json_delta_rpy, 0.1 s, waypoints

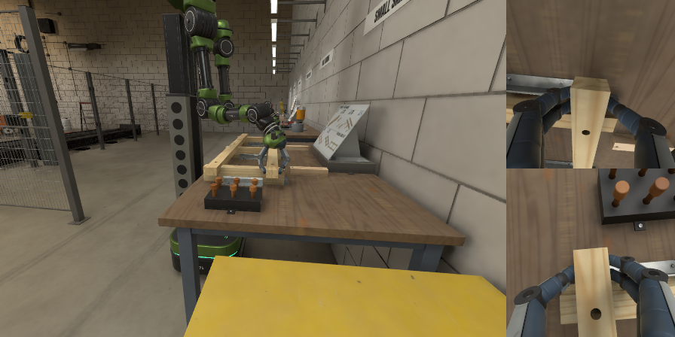R 442 -556 71, -2 -43 -90, -100 0 3, 40, tips 0 -27 144, 12 31 146, -12 30 146. L 438 384 69, -2 -18 -98, 100 0 -2, 40, tips 0 27 145, 12 -30 146, -12 -30 146. Base. Camera 440 -1326 306, -9 95 -29, 99 10 1

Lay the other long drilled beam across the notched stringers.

{"right": {"position": {"x": 0.0, "y": 0.0, "z": -1.4}, "rotation": {"roll": 0.0, "pitch": 0.5, "yaw": 0.0}, "grip": 0.35, "thumb": {"thumb_x": 0.0, "thumb_y": -3.0, "thumb_z": 0.0}, "index": {"index_x": 0.0, "index_y": 2.0, "index_z": 0.0}, "middle": {"middle_x": 0.0, "middle_y": 2.0, "middle_z": 0.0}}, "left": {"position": {"x": 0.3, "y": -0.2, "z": -1.4}, "rotation": {"roll": -0.1, "pitch": 0.6, "yaw": 0.4}, "grip": 0.35, "thumb": {"thumb_x": 0.0, "thumb_y": 3.0, "thumb_z": 0.0}, "index": {"index_x": 0.0, "index_y": -2.0, "index_z": 0.0}, "middle": {"middle_x": 0.0, "middle_y": -2.0, "middle_z": 0.0}}, "base": {"forward": -0.2, "left": -0.2, "turn_left": 0.0}}
